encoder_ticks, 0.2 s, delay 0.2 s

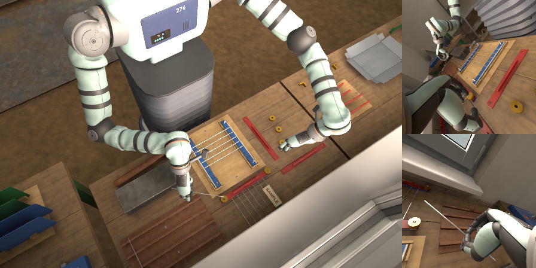R joints 28 25 -28 106 36 -112 115, 511 -184 94, 12 16 -98, 78 -62 -1, 0, tips 15 33 90, 16 43 91, 6 37 53. L joints 63 40 -53 50 135 -93 -63, 558 204 98, 0 0 -100, 21 98 0, 19, tips 14 -17 91, 14 -61 92, 5 -36 62. Torso joints 251. Base. Camera 709 -263 1001, -37 22 -90, 52 85 0
2366,2331,1724,3257,2453,778,3358,0,15,33,90,16,43,91,6,37,53,2761,2500,1439,2621,3579,993,1330,19,14,-17,91,14,-61,92,5,-36,62,251,0,0,2048

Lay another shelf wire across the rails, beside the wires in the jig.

2394,2332,1629,3285,2469,858,3264,0,17,50,78,20,27,78,6,37,53,2761,2501,1439,2621,3579,993,1330,19,14,-16,91,14,-61,92,5,-36,62,251,0,0,2048
